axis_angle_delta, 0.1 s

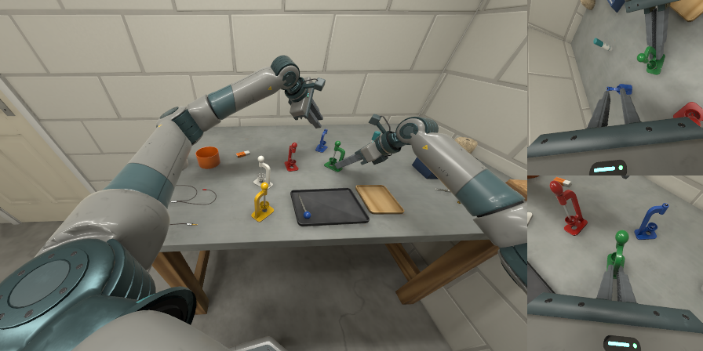R 769 102 879, 20 61 -77, 95 -32 0, 9. L 811 232 1010, 64 -30 -70, -77 -19 -61, 24. Camera 129 48 1280, 65 42 -63, 54 -84 0

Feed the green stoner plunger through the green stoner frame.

right position: 0.0 0.0 0.0; rotation: 0.97 -0.14 0.21 0.1; gripper: 0.0
left position: 1.0 0.7 -0.9; rotation: -0.63 0.63 0.45 10.9
